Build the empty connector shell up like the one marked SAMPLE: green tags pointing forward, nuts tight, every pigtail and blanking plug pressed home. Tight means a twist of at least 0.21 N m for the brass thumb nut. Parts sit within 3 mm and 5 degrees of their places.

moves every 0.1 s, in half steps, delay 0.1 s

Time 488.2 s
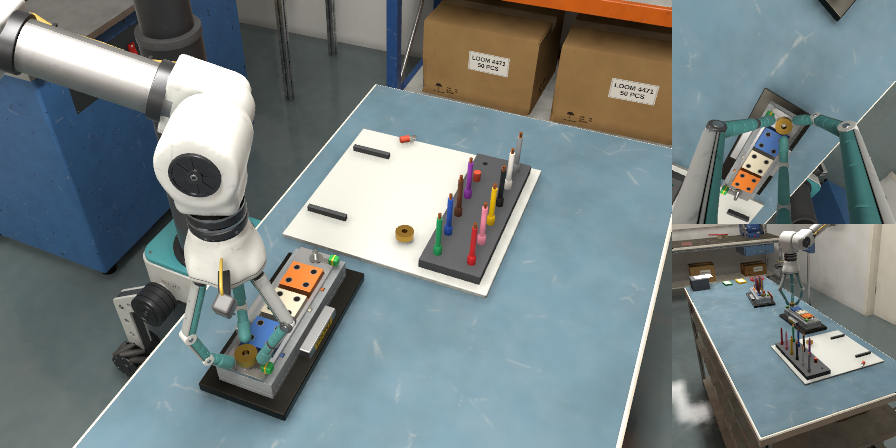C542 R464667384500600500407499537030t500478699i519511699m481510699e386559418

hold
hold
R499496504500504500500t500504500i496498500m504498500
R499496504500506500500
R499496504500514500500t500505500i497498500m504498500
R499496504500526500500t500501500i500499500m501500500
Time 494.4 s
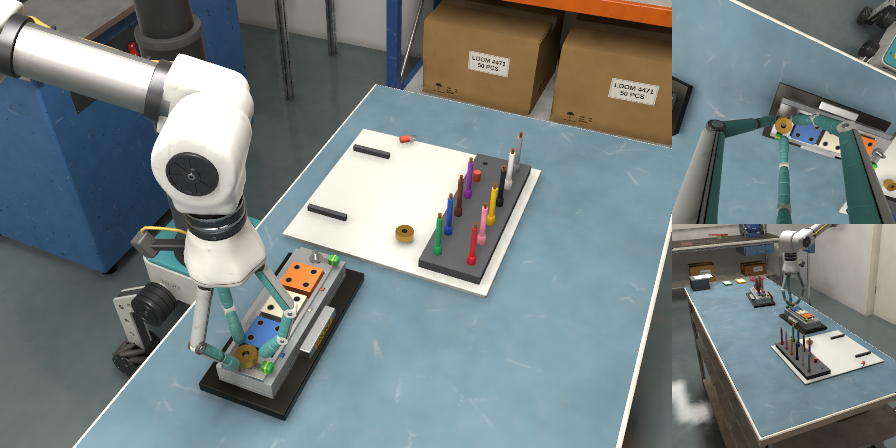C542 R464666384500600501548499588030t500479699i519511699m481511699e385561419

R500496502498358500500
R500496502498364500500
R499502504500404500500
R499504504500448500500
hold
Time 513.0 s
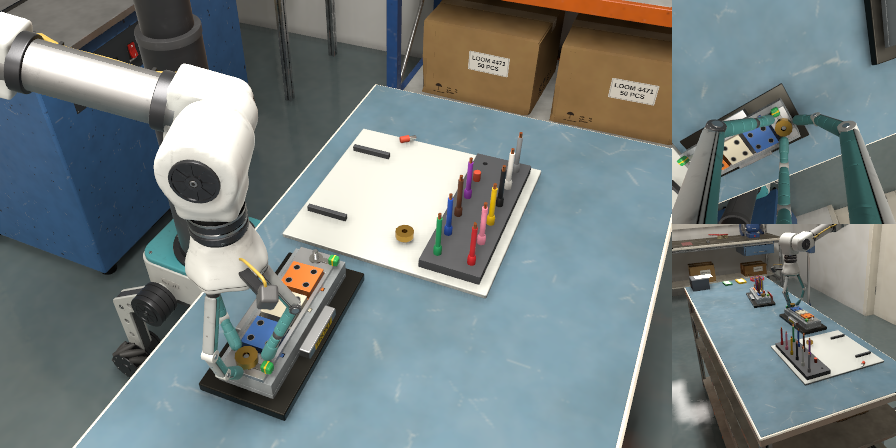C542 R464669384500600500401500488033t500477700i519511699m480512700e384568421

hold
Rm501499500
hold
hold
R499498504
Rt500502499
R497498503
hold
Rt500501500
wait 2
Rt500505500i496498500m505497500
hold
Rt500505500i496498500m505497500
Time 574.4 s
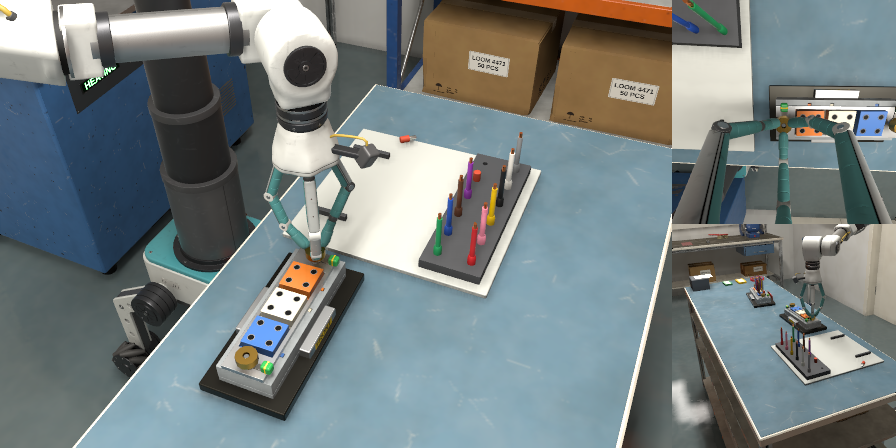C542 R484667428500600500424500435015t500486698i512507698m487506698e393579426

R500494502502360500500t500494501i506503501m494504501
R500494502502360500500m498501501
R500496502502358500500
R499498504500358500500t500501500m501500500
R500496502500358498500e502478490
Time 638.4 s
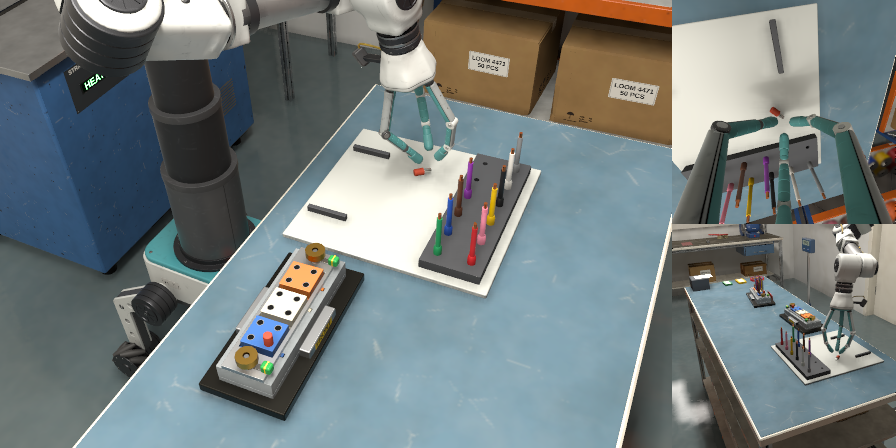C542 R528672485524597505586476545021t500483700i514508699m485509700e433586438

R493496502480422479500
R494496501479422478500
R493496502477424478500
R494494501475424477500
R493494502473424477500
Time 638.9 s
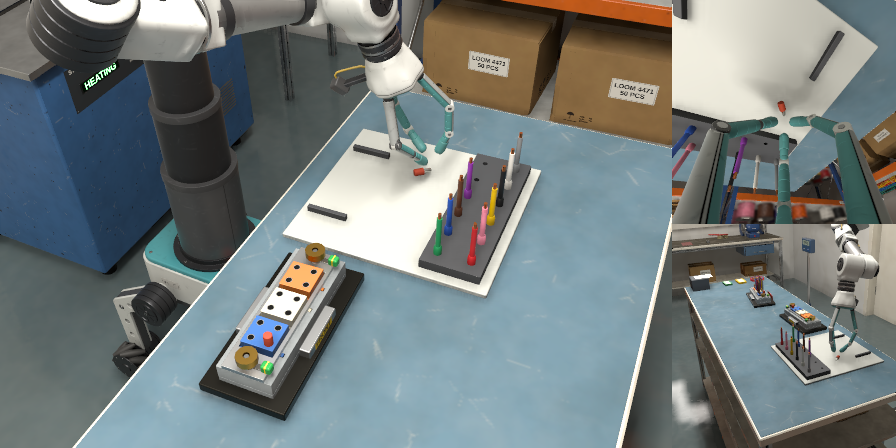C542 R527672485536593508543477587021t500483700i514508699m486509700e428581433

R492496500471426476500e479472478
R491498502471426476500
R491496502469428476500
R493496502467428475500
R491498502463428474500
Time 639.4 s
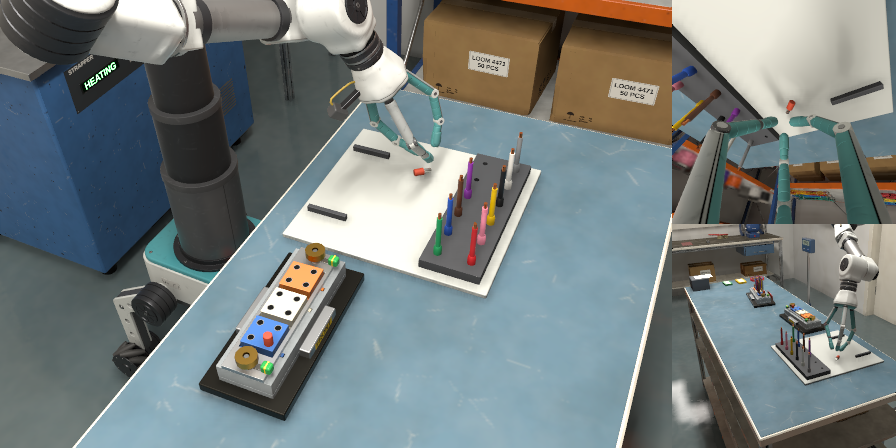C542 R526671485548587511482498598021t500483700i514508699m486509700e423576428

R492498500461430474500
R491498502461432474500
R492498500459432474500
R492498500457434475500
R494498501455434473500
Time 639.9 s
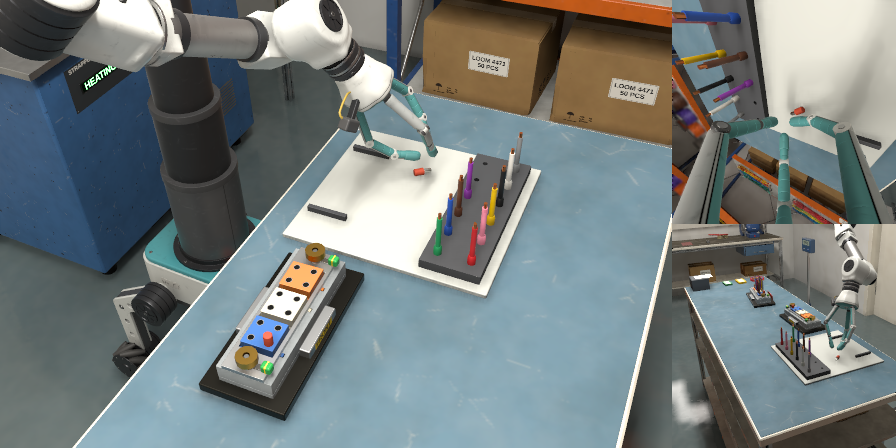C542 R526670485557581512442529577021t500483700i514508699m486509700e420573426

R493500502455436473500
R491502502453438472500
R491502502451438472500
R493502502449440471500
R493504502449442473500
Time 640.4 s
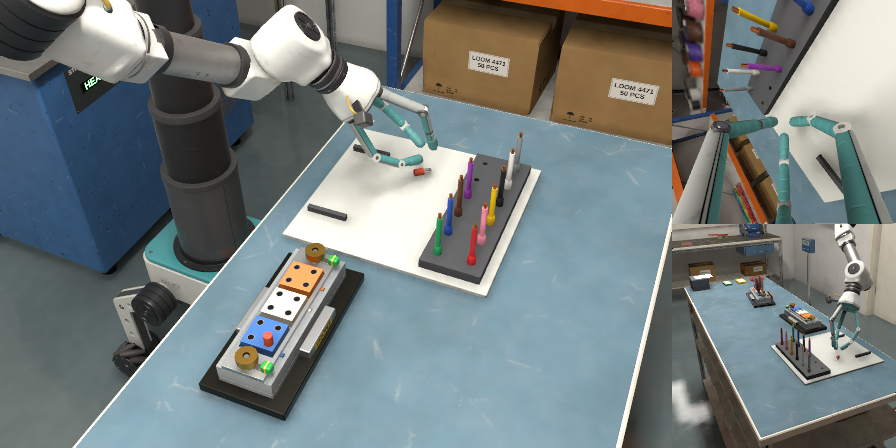C542 R525670485566573514426561528021t500483700i514508699m486509700e417573425

R493508502455450475500
R493512502462458478500
R494524501477474486500
R496530501
R498528501
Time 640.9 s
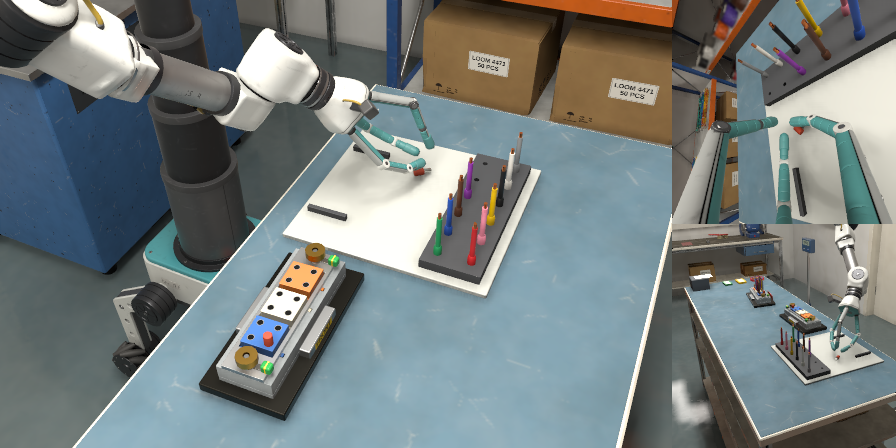C542 R524674485572567516435574486021t500483700i514508699m486509700e413576426

R500516502
R499508504500500500500
hold
hold
hold
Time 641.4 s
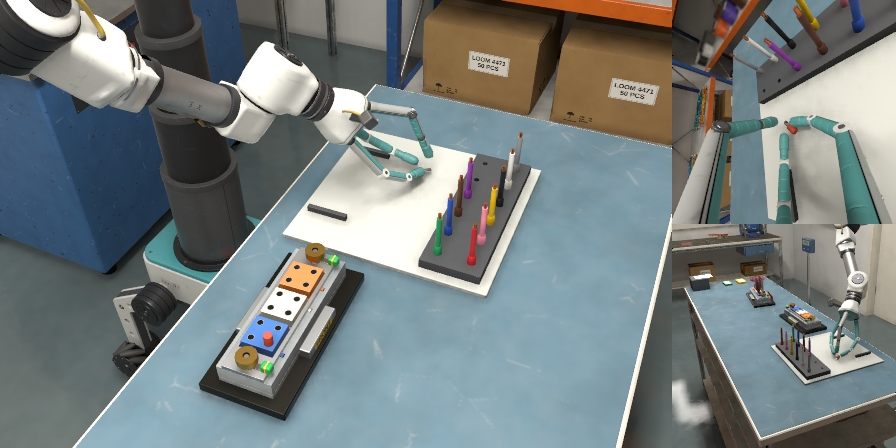C542 R524677485573567516435574486021t500483700i514508699m486509700e413578427

R501510502
R501522502
R501526504
R499520504
hold
Rm499502500
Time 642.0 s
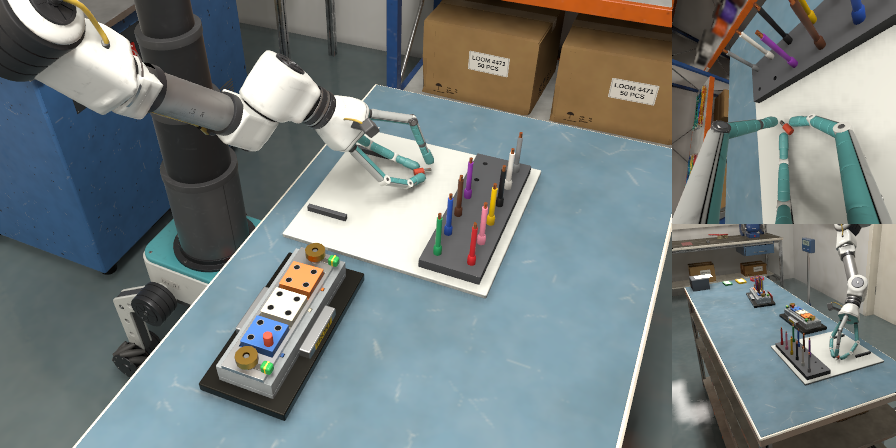C542 R524680485573567517435575486020t500483700i514507699m486507699e413581428

Ri500503501
Ri500504501m498504501
hold
Ri489496498m510496498
Ri486494495m514494495
Ri490495496m511495496
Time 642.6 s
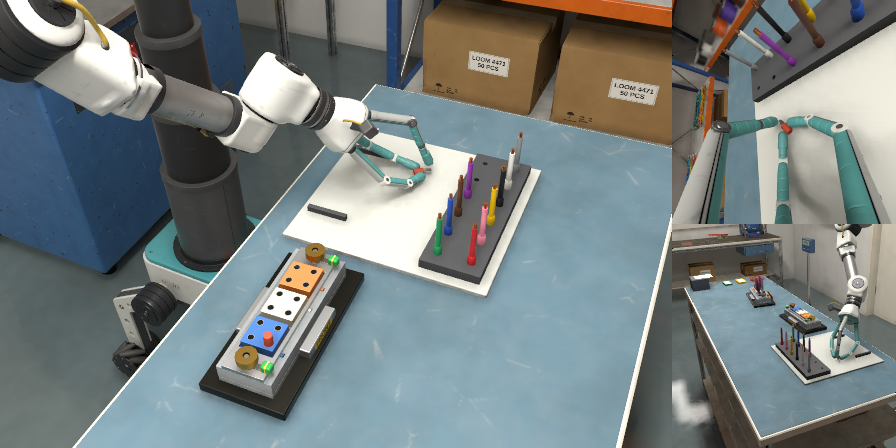C542 R524681485573567516435574486014t500483700i510504698m489504698e413581428

Ri491500497m510500497
Ri492502498m509501498
hold
Rm509500497
R500498502
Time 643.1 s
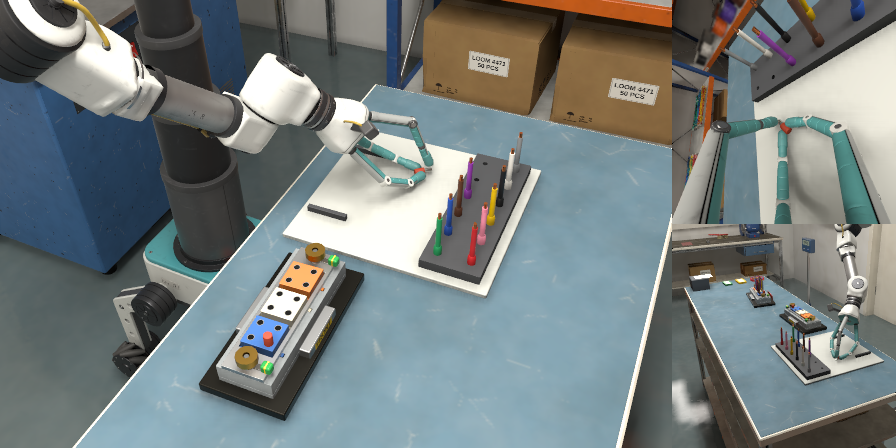C542 R524681485573567516435574486013t500483700i510503698m490503698e413582428

hold
hold
R501482502502502500500
R504466501507506504500
R508460502525522508500
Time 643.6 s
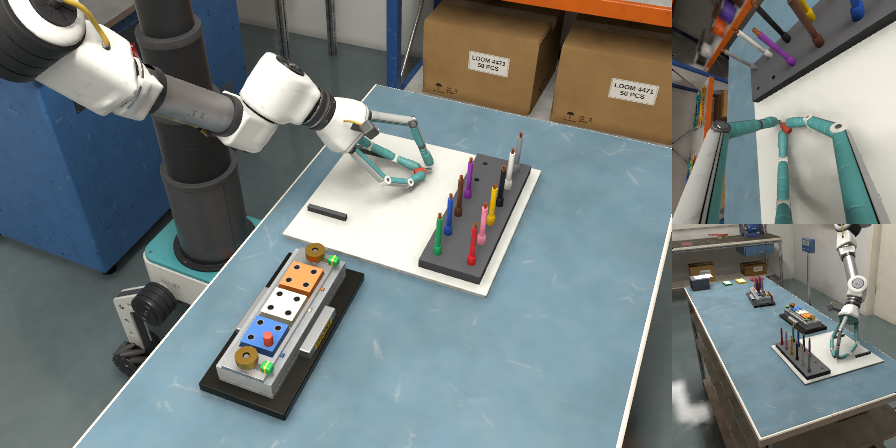C542 R524680485573567516435574487013t500483700i510503698m490504698e413581428

R512466503542540512500
R516476504556552516500
R520480503562556517500
R522482503562558517500
R522484503561558519500
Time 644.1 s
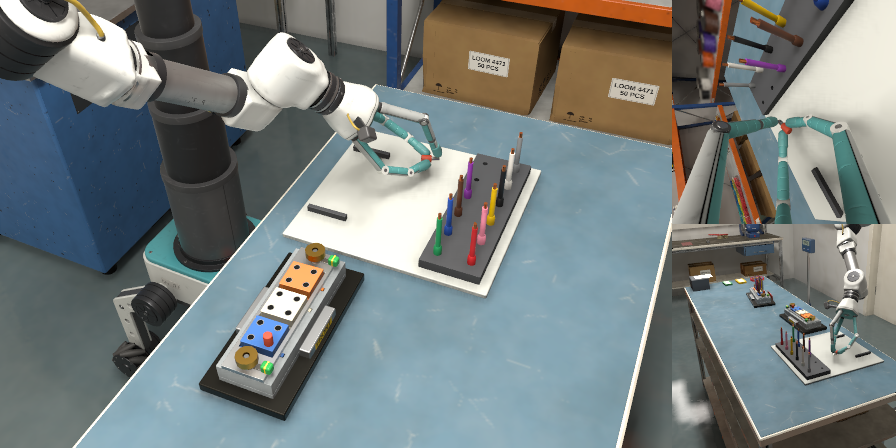C542 R527674485571568517430564532013t500483700i510504698m490504698e412580427

R522484503561558519500
R522486501561560519500
R522488503559560519500
R524488504559560519500
R524488504559560519500e502514509
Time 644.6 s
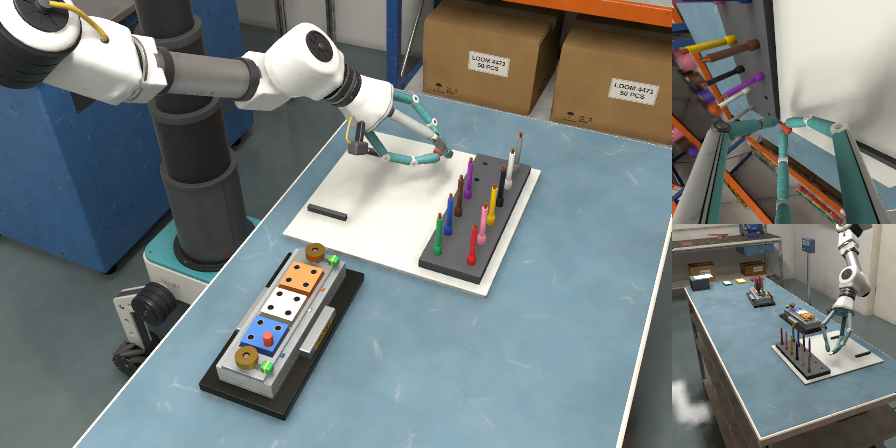C542 R532672485569570518449529581013t500483700i510504698m490504698e411584429

R524488502559560519500e504514509
R524488502559560519500e503516511
R524488504559560521500e501520513
R524488502557560520500
R524488504557560520500
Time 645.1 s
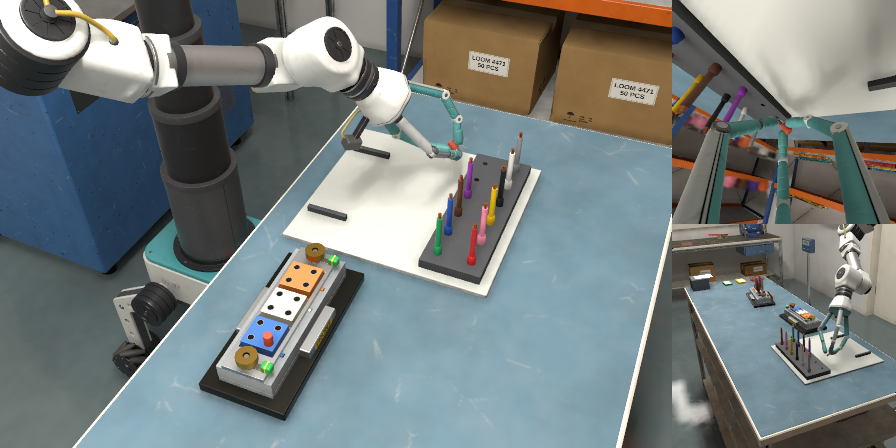C542 R538669485567572520495478597013t500483700i510504698m490504698e412589433

R524490502557560520500
R524490504557562520500
R524490502557562520500
R524492504557562520500
R524492502556562522500
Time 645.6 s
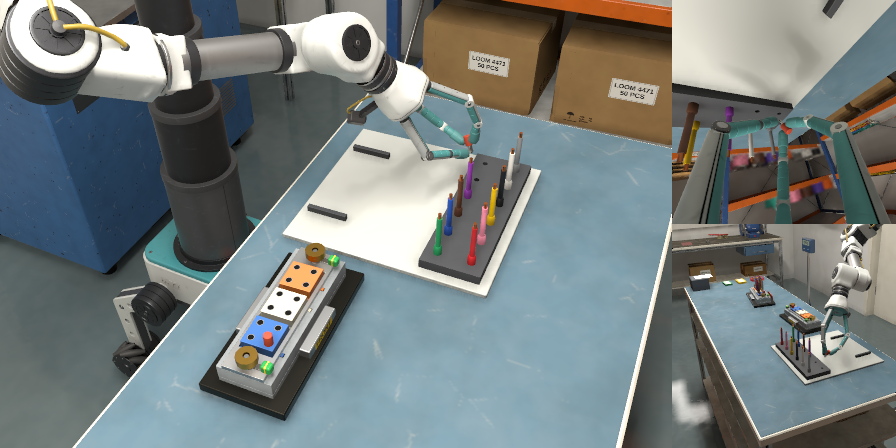C542 R543668485565573521537446576013t500483700i510504698m490504698e413594437

R526494502554562522500
R526498502551556521500
R526504504543548517500
R520518503528532511500
R512528503
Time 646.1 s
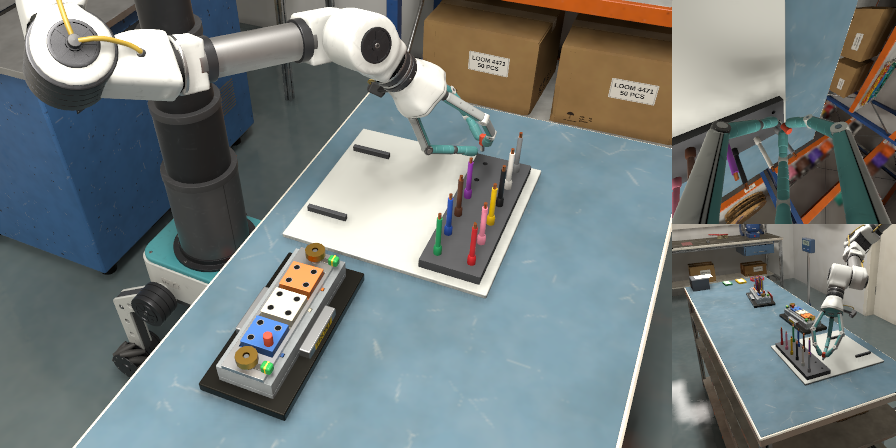C542 R548668485563574522568433530013t500483700i510504698m490504698e416600443

R503526503
R500516502
R500508502
hold
hold
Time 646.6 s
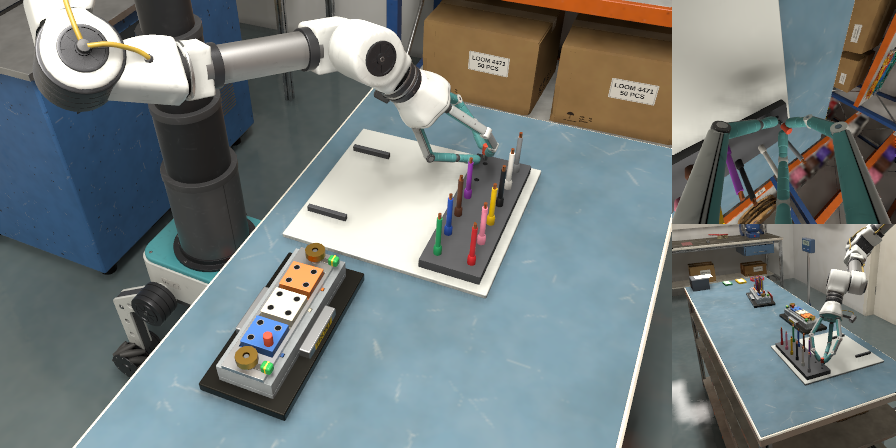C542 R549673485563574522570433525013t500483700i510504698m490504698e417603446

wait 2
R499502504
R501506504
R501508504
R501506504
R499506504
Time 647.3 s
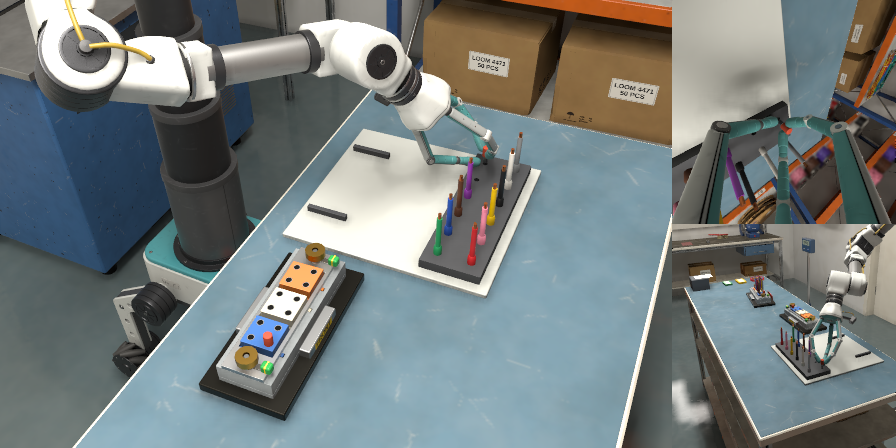C542 R550674485563574522570433525013t500483700i510504698m490504698e417604446

R499508504
hold
hold
R500502502t500497501
hold
hold
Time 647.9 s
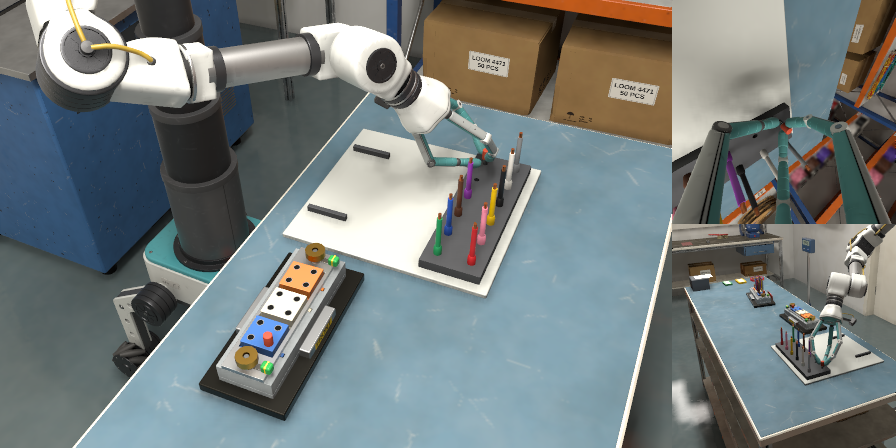C542 R550675486563574522570433525011t500485699i510504698m490504698e417604447

R503498503495500519500
R507496504489502538500t500496501i492501498m508500497
R513494507482500557500
R515494508478500567500
R515494508476500572500
R515494508475500570500
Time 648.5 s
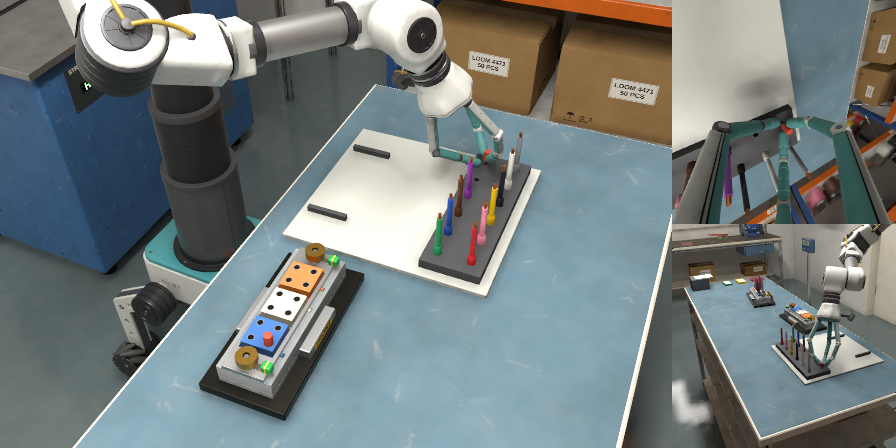C542 R550676486537592513587461530012t500486699i510505698m490505697e441596450

R511494507479500561500
R507494506483500545500
R499496504493500521500
R494500501501500496500
R492502498504500483500e459510465
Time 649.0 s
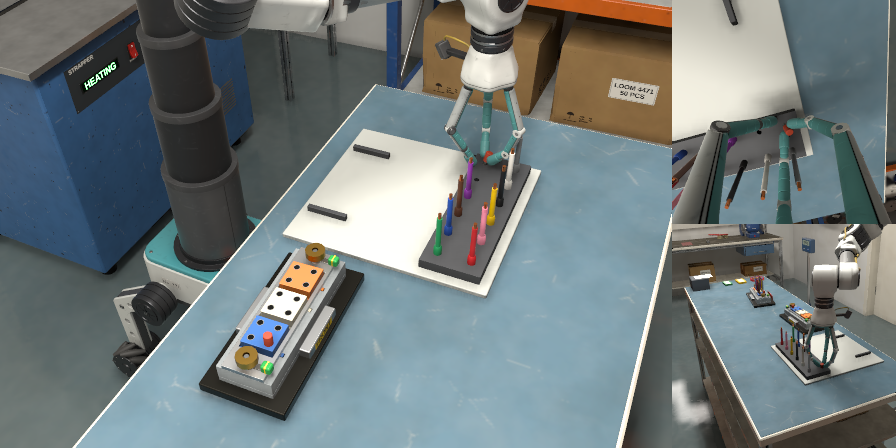C542 R550676486503600502595496532015t500481700i510506698m490506698e460588462

R492502498505500481500m509497497
R496500501503500486500
hold
hold
hold
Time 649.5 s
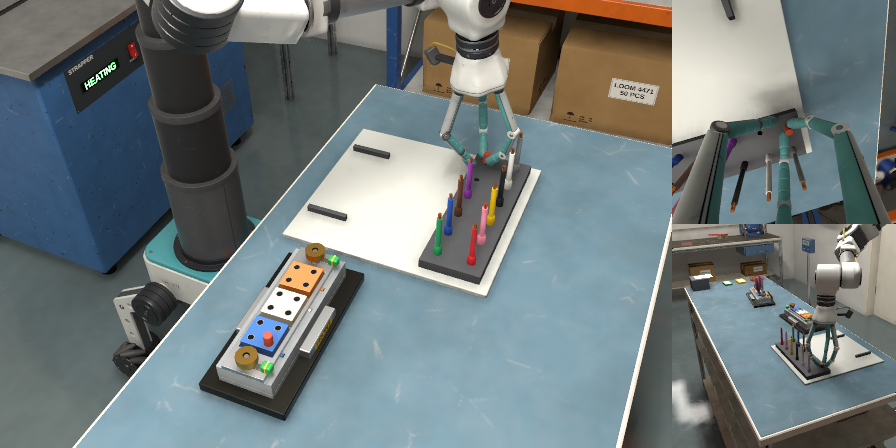C542 R550676485513599505594486532015t500482700i510506698m490506697e453590456

hold
Ri496499499m504499499
Ri500500501m501500500
Rt500499500i501501500m499500500
Rt500498500m499501500
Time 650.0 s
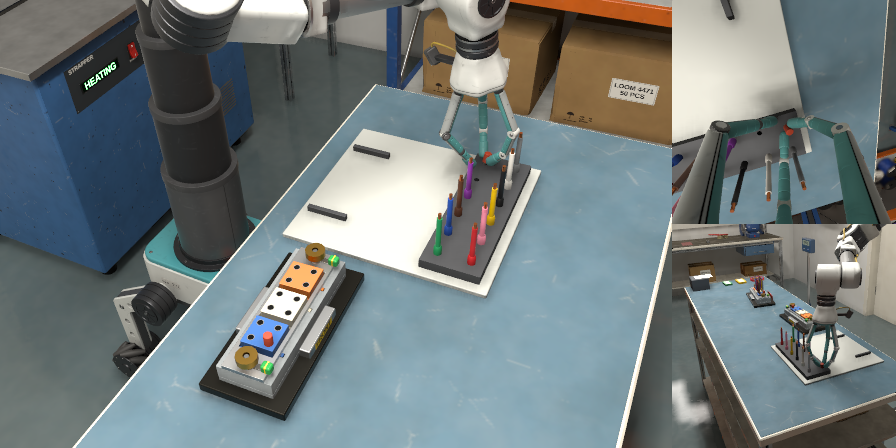C542 R550676486513599505594486532016t500482700i511506699m490507698e453590456

Rt500497500i501501499m498501500
Rt500495501i502501500m498502500
Rt500493501i503502500m497502500
hold
Rt500494501
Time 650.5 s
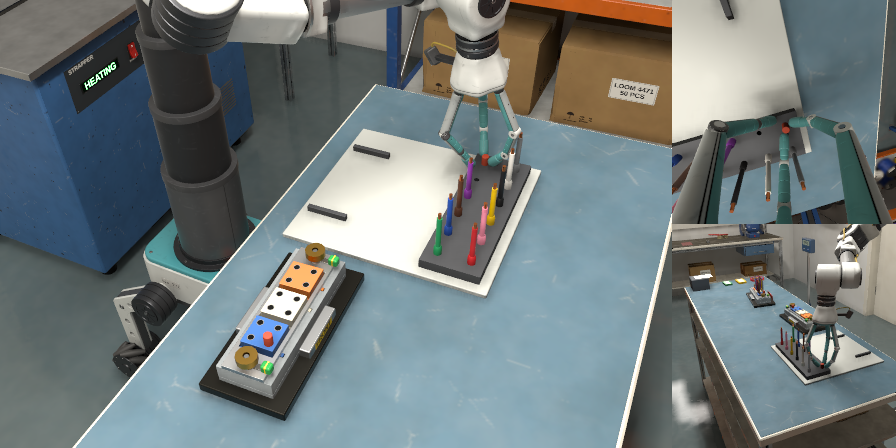C542 R550676486513599505594486532022t500479700i514508698m486509698e453590456

Rt500495500
Rt500495500
hold
Rt500497501
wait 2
R498482501t500504500i503501501m497501501
R500464502500502500500t500505499i496497499m504497500
R505446503497508512500t500514496i485491495m514491495
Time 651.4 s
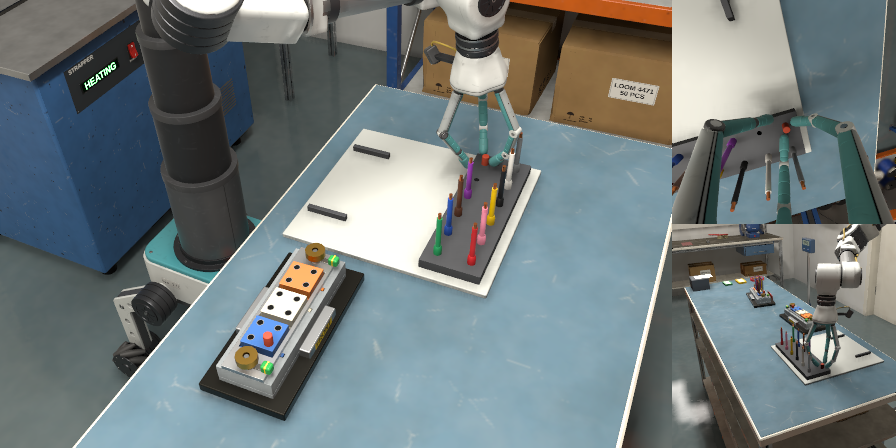C542 R550674486513599505594486532025t500478699i515509699m485509698e453590455

R511444507492516523500t500519493i477487490m523487490
R514464510492514525500t500497502i508505503m492505503
R510492509493510519500
R503518505
R500528502
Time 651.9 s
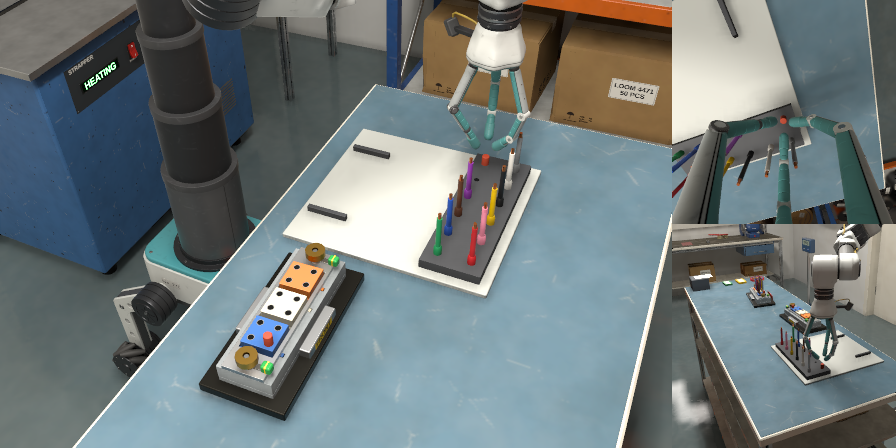C542 R551669486501600501597499525024t500480699i515509699m484509699e462585461

R500524502
R500514502
R500504502
hold
hold
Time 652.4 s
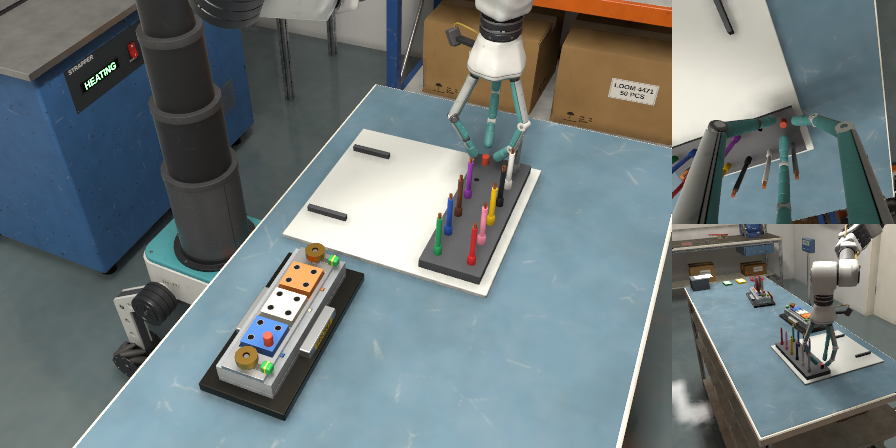C542 R551673486500600501597500524027t500480700i517510700m483510700e463586463

hold
R500514502498502500500t500503500i497498500m503498500
R500526502t500506500i495497500m505497500
R498526501i495497500m505497500
Rt500506500i495497500m505497500
Rt500506500i495497500m505497500
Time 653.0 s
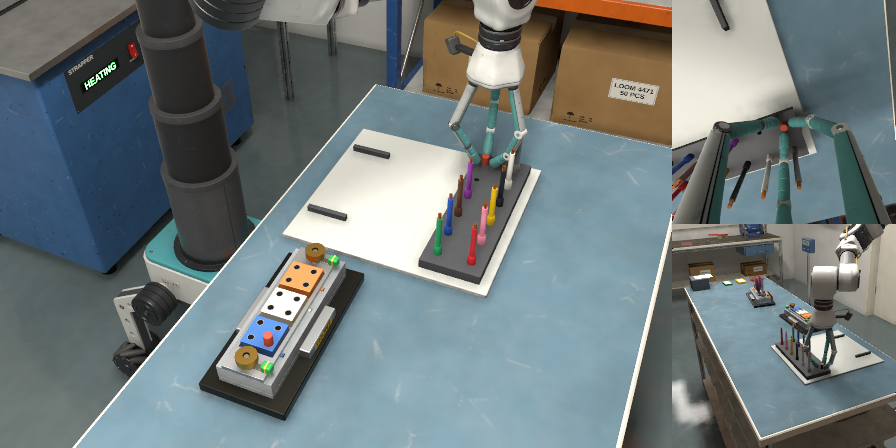C542 R551677486500600500597500524014t500487700i511506700m488507700e463588465

Rt500506500i495497500m505497500
R499498504t500501500i499499500m501499500
R499494504t500505498i493496497m506496497
R499474504t500509496i488493495m511494495
R496446499i488493495m511494495
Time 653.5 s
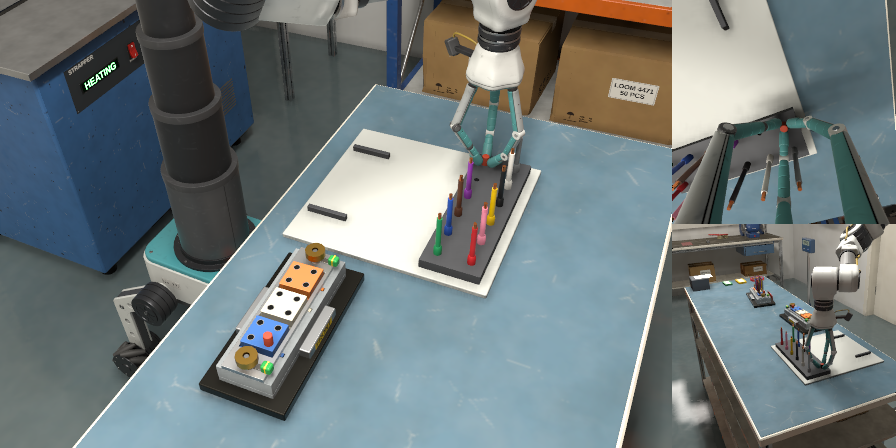C542 R551677486500600500597500524008t500490700i509505700m491505700e463588465

R481416485t500507497i490494495m509495496e485472451
R459402465t500505498i492495496m507495497
R428410439i492495497
R404432421t500506498i491495497m509495497
R389458407501498502500t500507498i490494496m510495496
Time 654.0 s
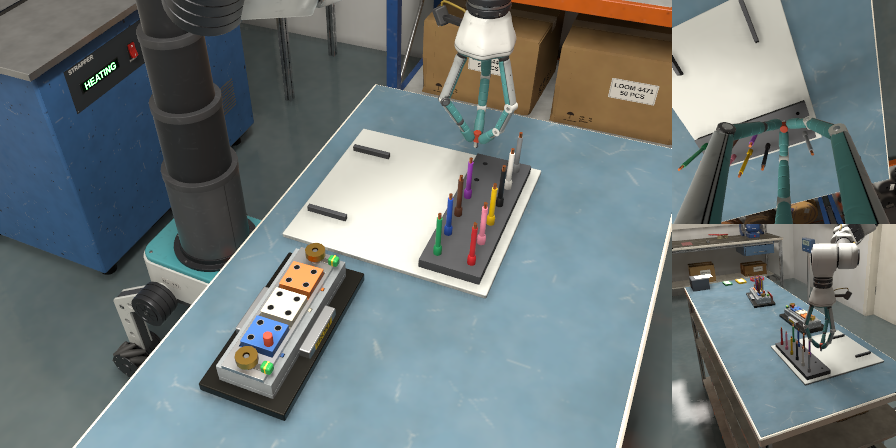C542 R543660479501600499597499524008t500490699i509505700m491505699e457583454

R384474404t500508498i489493496m511494496
R382486401e383482416
R382492401500498502500e379476423
R380498401t500506498i492496497m508496497
R380498401
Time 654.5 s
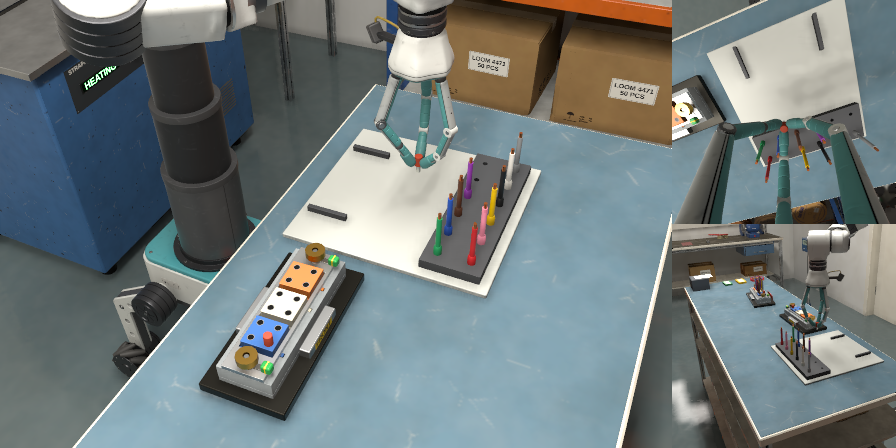C542 R519656458501600500597499525007t500490699i509505700m491505699e432581434

R383500399500498500500i492495497
R383500399
R382502401
R382504401501498502500
R390510409
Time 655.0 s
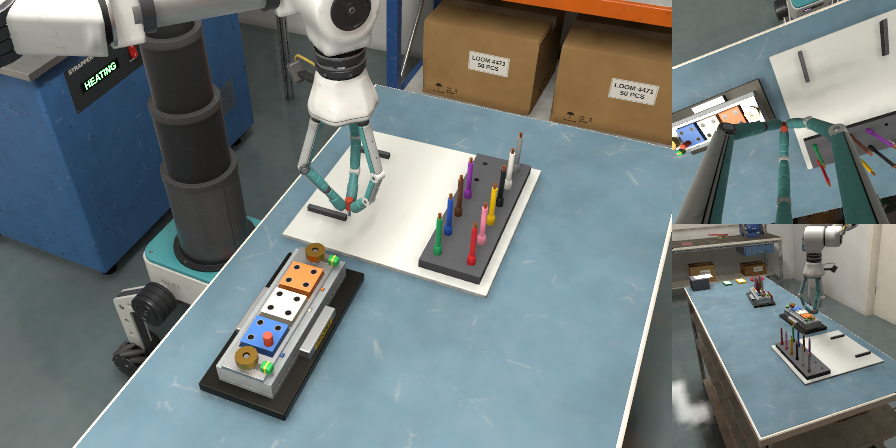C542 R493656436501600500597499526007t500490699i509505700m491505699e405574423

R406516421
R437528447
R466534471
R487530493
R498518501
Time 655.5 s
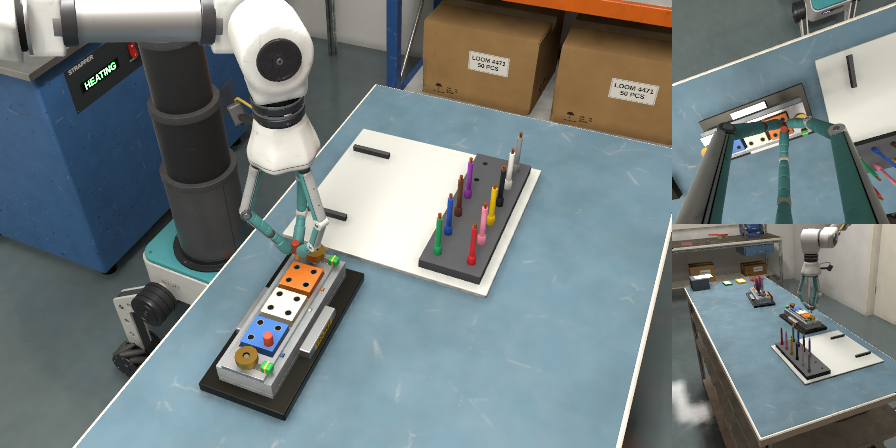C542 R478663422500600501596500527007t500490699i509505700m491505699e388568421

hold
R499500504498500500500
hold
hold
hold
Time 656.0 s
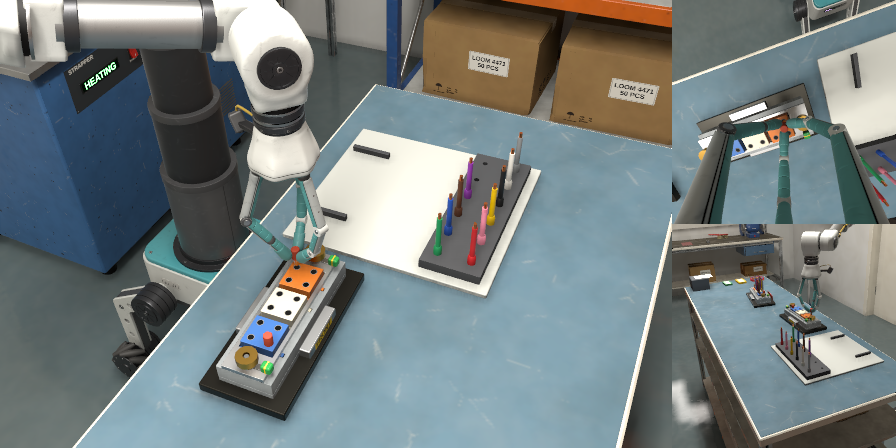C542 R478664422500600500596500527007t500490699i509505700m491505699e388568421

R500496502
R500496500
R500500500
R500506502
R499512504e502498499
R499514504
R500508502
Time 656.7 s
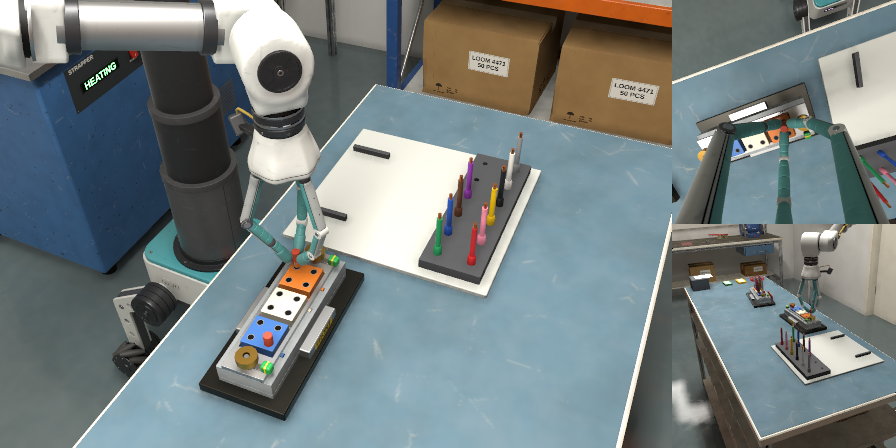C542 R478665422500600500596500527007t500490699i509505700m491505699e389568421

hold
Ri490495496
Rt500507497i489494495m510495496
Rt500508497i488494495m511494496
R499502504t500510496i486492494m514492494
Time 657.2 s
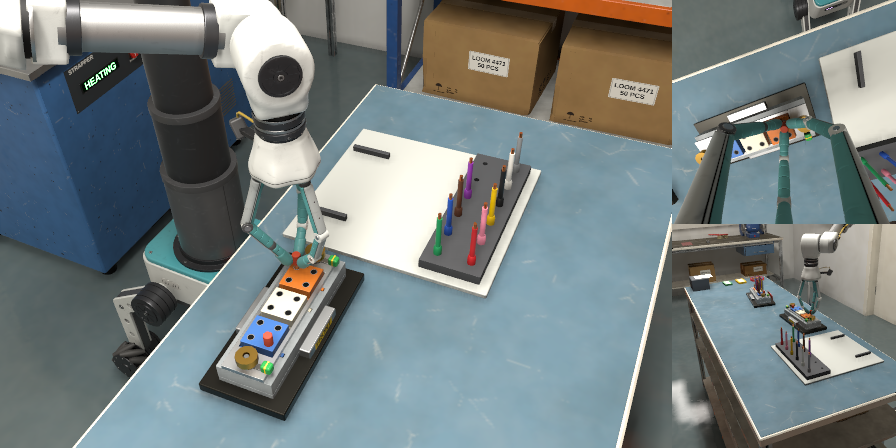C542 R478666422500600500596500527007t500490699i509505699m491505699e389568421

R499508504t500517493i477487489m523487489
R497514503t500522491i471483485m529484485
R497520503m529483485
R497524503i471483485
R497522503
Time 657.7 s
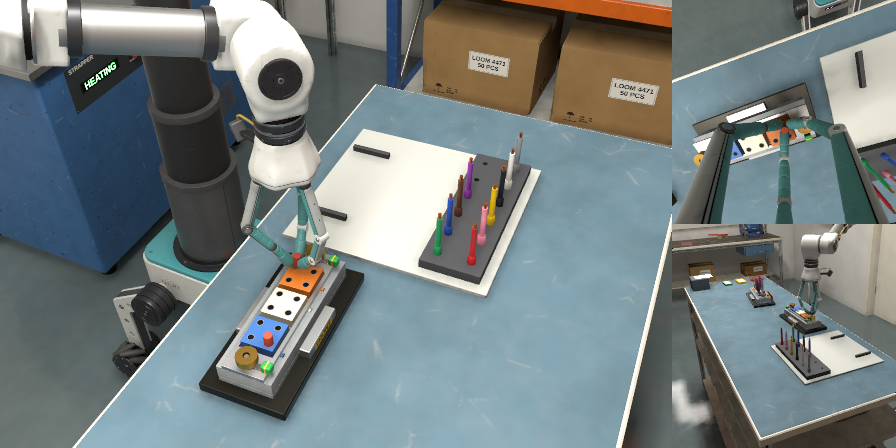C542 R478667422500600500596500527005t500492698i508505699m492505699e389569421

R497518503
R497508503
R497496503
R497496503
R497496503
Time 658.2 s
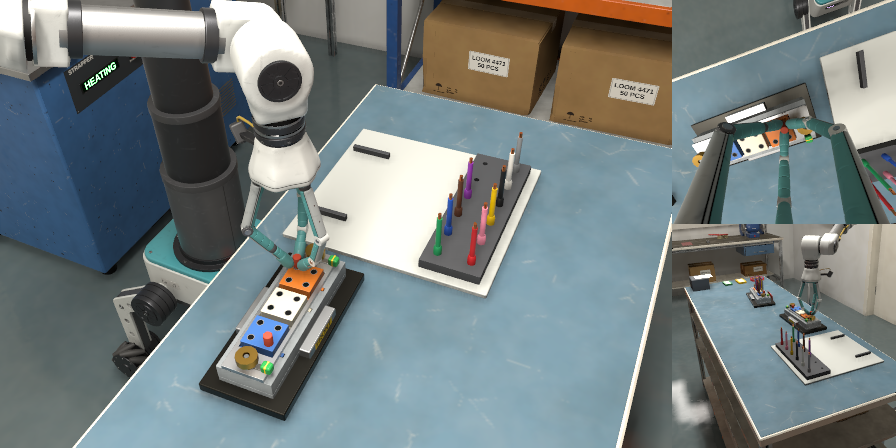C542 R478667422500600500596500527005t500492698i508505699m492505699e389569421

hold
hold
hold
R499490504t500518494i477486489m524486489
R499484504t500515495i480488491m520488491
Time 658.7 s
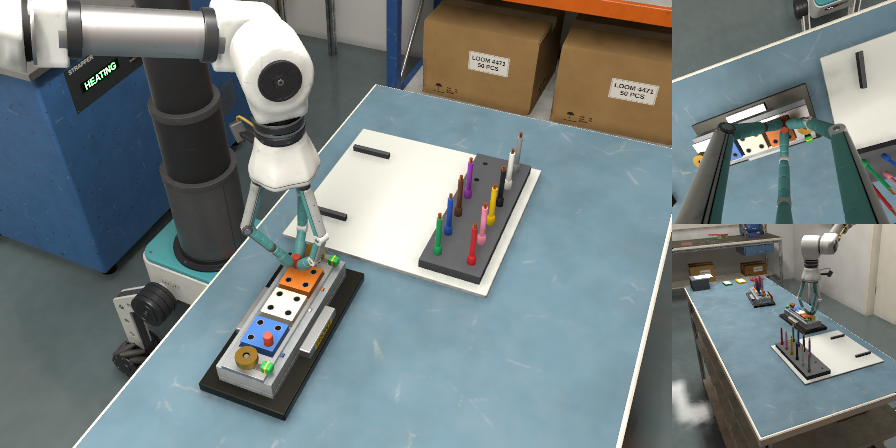C542 R477667422500600500596500527005t500492698i508505699m492505699e389569421

R500476502t500513495i483490492m518490492
R500474502t500510496i486491494m514491494
R499476504
R499484504t500510497i487492495m513492495
Rt500509497i487493495m513493495
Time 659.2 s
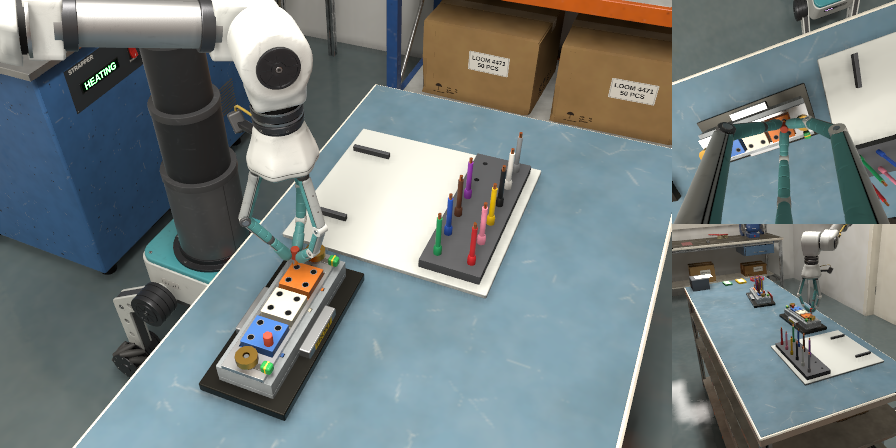C542 R477663422500600500596500527007t500491699i509505699m491505699e388567421

R500496502i488493495m512493495
hold
Rm511493495
Rt500508497
Ri489494495
Rm511494496
R499500504i489494496
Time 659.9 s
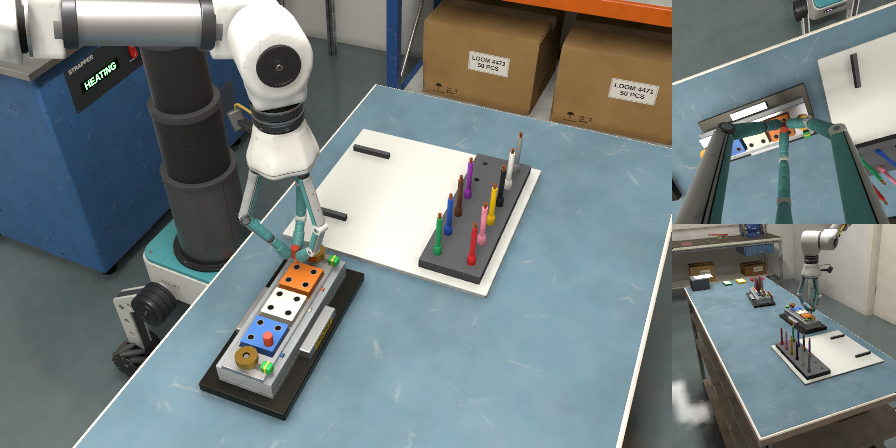C542 R477663422500600500596500527007t500490699i509505699m491505699e388567421

R501502502
R501506502
R501510502
R501512504
R499514504
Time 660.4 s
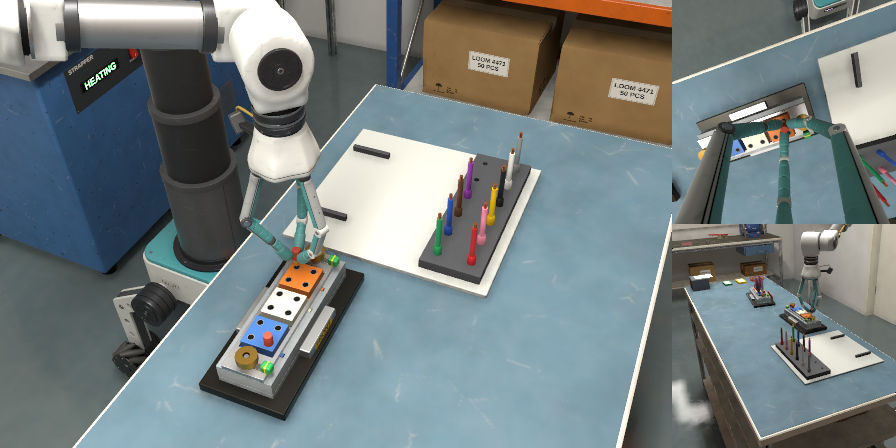C542 R478664422500600500596500527007t500491699i509505699m491506699e389568421

R500512502
R500508502
hold
hold
R497510503t500510497i486491494m514491494
